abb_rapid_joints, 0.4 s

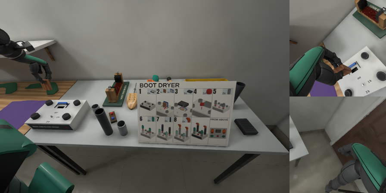R joints 101 86 -65 120 -110 100 -118, 440 -399 358, -1 0 -100, 82 -58 -1, 96, tips 15 -12 123, 21 106 124, 4 106 125, -13 107 122, -28 104 102. L joints 91 101 -70 70 86 -77 -12, 335 730 267, -23 1 -97, -91 -36 21, 10, tips 14 -33 124, 23 -58 125, 7 -59 125, -10 -43 56, -22 -42 51. Torso joints 237. Base. Head 27 33. Camera 137 41 538, 66 38 -64, 45 -89 -6
T_ROB_R: MoveAbsJ [101.1,85.5,-64.6,119.8,-109.7,100.2,-118.0], vmax, fine, tool0;
T_ROB_R: g_MoveTo 96.0;
T_ROB_R: Set_thumb [15.0,-12.0,123.1];
T_ROB_R: Set_index [21.1,105.6,124.2];
T_ROB_R: Set_middle [4.0,106.3,125.3];
T_ROB_R: Set_ring [-12.5,106.7,121.6];
T_ROB_R: Set_little [-28.1,104.4,102.2];
T_ROB_L: MoveAbsJ [90.8,101.3,-70.1,70.4,86.4,-77.3,-11.6], vmax, fine, tool0;
T_ROB_L: g_MoveTo 10.2;
T_ROB_L: Set_thumb [14.5,-33.3,123.6];
T_ROB_L: Set_index [23.5,-57.9,125.3];
T_ROB_L: Set_middle [6.6,-58.9,125.4];
T_ROB_L: Set_ring [-10.4,-42.6,55.9];
T_ROB_L: Set_little [-22.0,-42.0,51.0];
Set_torso [237.1];
Set_base [0.0,0.0,0.0];
Set_head [27.0,33.4];

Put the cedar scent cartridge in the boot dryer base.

T_ROB_R: MoveAbsJ [101.0,85.6,-64.7,119.8,-109.8,100.1,-118.0], vmax, fine, tool0;
T_ROB_L: MoveAbsJ [90.8,101.3,-88.0,67.2,93.3,-60.3,-13.5], vmax, fine, tool0;
T_ROB_L: g_MoveTo 0.0;
T_ROB_L: Set_thumb [16.1,-52.3,116.7];
T_ROB_L: Set_index [21.7,-47.5,121.2];
T_ROB_L: Set_middle [5.8,-49.4,121.2];
T_ROB_L: Set_ring [-10.6,-42.8,55.5];
T_ROB_L: Set_little [-21.3,-41.2,51.0];
Set_base [-0.1,0.2,0.0];
